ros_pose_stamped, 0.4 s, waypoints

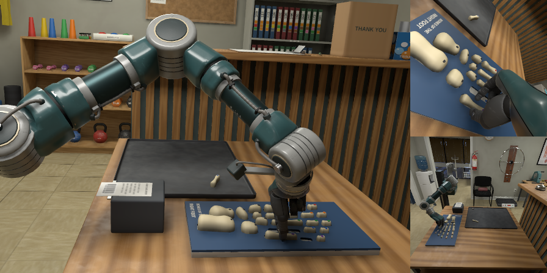R 105 -669 33, -2 -13 -99, 99 -14 0, 7, tips 15 32 124, 15 63 126, 7 44 66, -10 41 59, -21 41 53. Base. Camera -593 -414 413, 96 -12 -26, -11 -99 6
pose: {position: {x: 0.1050, y: -0.6689, z: 0.0327}, orientation: {x: 0.754, y: 0.654, z: -0.050, w: 0.045}}
gripper: {position: 0.0069}
thumb: {thumb_x: 0.0148, thumb_y: 0.0317, thumb_z: 0.1241}
index: {index_x: 0.0151, index_y: 0.0635, index_z: 0.1258}
middle: {middle_x: 0.0065, middle_y: 0.0437, middle_z: 0.0662}
ring: {ring_x: -0.0096, ring_y: 0.0406, ring_z: 0.0592}
little: {little_x: -0.0213, little_y: 0.0406, little_z: 0.0533}
base: {forward: 0.0000, left: 0.0000, turn_left: 0.000}

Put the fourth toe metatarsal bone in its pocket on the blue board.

pose: {position: {x: 0.1108, y: -0.6672, z: 0.0601}, orientation: {x: 0.745, y: 0.664, z: -0.049, w: 0.045}}
gripper: {position: 0.0088}
thumb: {thumb_x: 0.0148, thumb_y: 0.0298, thumb_z: 0.1249}
index: {index_x: 0.0147, index_y: 0.0649, index_z: 0.1260}
middle: {middle_x: 0.0065, middle_y: 0.0437, middle_z: 0.0712}
ring: {ring_x: -0.0096, ring_y: 0.0406, ring_z: 0.0612}
little: {little_x: -0.0213, little_y: 0.0406, little_z: 0.0564}
base: {forward: -0.0001, left: 0.0000, turn_left: 0.000}
